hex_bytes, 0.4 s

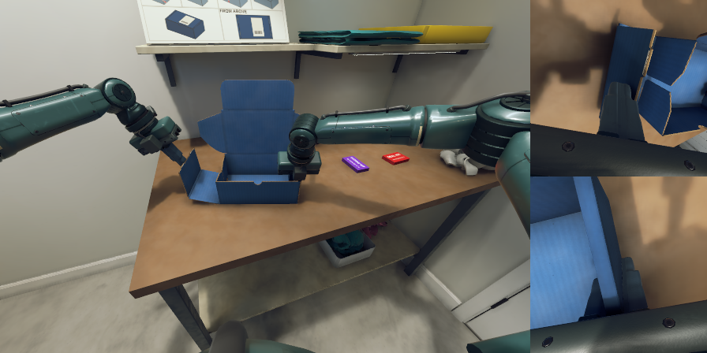R 90 368 472, 0 94 33, 100 -1 1, 9. L -237 290 469, 41 89 18, 91 -42 0, 0. Base. Head -9 36. Camera 391, 0 59 81, 100 0 0

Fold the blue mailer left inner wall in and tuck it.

800800800800800800F0380E4887AA7F67FE800FAE800800800800800
